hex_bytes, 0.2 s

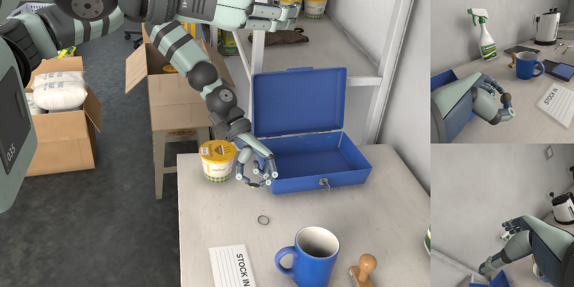R 54 134 526, 59 9 80, 79 17 -59, 81, tips 13 -10 103, 18 89 104, 3 90 105, -11 90 102. L 88 593 701, -13 75 -65, -98 -1 18, 11, tips 14 -22 91, 14 -53 93, 5 -38 54, -8 -35 49. Camera 680, 0 57 82, 100 -1 0

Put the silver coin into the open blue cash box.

8008008008008008000008008008008008008008008008008008008006DC6A06868D480B6C2FFF800800800800800800800800800800800800
